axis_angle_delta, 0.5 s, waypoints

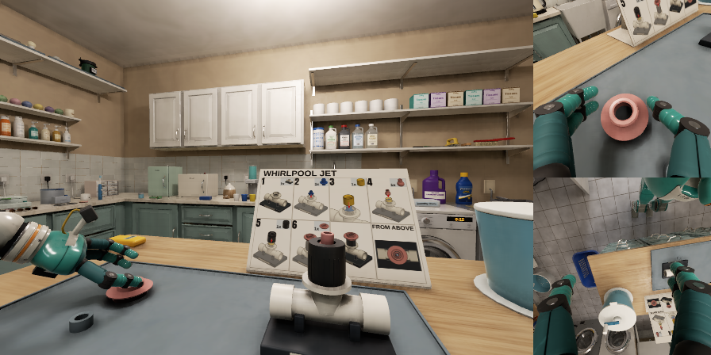R 320 -300 493, 1 0 -100, 0 100 0, 126, tips 0 -75 146, 12 74 147, -12 74 147. L 524 436 64, 78 -37 -51, -52 -83 -19, 67, tips 0 43 145, 12 -41 146, -12 -41 147. Base. Head 20 1. Camera 193 31 254, 94 34 -2, 34 -94 0

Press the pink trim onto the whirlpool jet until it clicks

right position: 0.0 0.0 0.0
left position: 0.0 0.2 -1.9; gripper: 4.9; thumb: 0.0 -0.9 0.0; index: 0.0 0.8 0.0; middle: 0.0 0.8 0.0
base: 0.0 0.0 0.0
head: -0.1 0.0
